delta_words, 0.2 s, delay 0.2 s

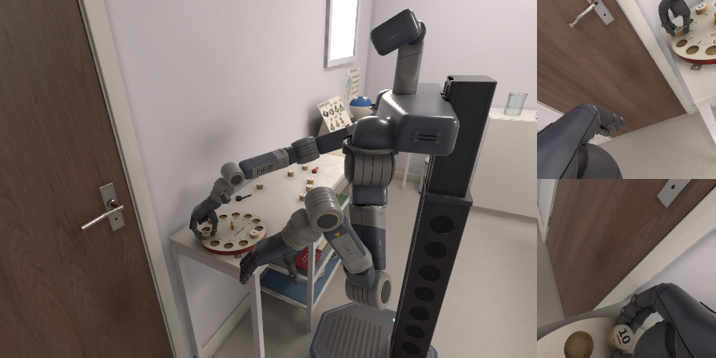R -243 596 846, 1 100 -4, -99 0 -15, 26, tips 15 25 124, 25 67 126, 5 65 125, -10 43 56, -22 42 51. L -12 500 529, 0 100 0, 97 0 -23, 96, tips 15 12 123, 21 -106 124, 4 -106 125, -13 -107 122, -28 -104 102. Base. Camera 1430, -2 42 91, 100 4 0

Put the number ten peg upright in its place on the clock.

R right 8 up 34 away 7 tipaway 2 cw 1 open 22t500491500i499513499m501512500r500498505l500498504 L right 0 tipaway 0 B500500500
